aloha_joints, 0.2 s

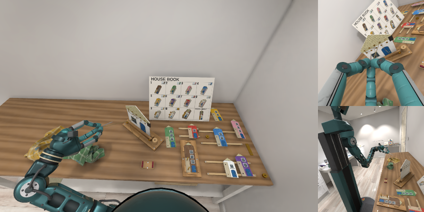R joints -72 21 107 -100 -79 -153, 415 258 297, 78 -51 -37, -52 -19 -83, 0, tips 0 -9 153, 6 4 152, -7 4 151. Torso joints 680. Base. Camera 110 2 755, 69 2 -72, 2 -100 0
[-1.254, 0.365, 1.875, -1.752, -1.383, -2.665, 0.00, 0.000, -0.009, 0.153, 0.006, 0.004, 0.152, -0.007, 0.004, 0.151, 0.680, 0.000, 0.000, 0.000]

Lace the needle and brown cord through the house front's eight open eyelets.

[-1.381, 0.468, 1.869, -1.809, -1.428, -2.753, 0.00, 0.000, -0.003, 0.151, -0.001, -0.001, 0.148, -0.002, 0.001, 0.149, 0.680, 0.000, 0.000, 0.000]
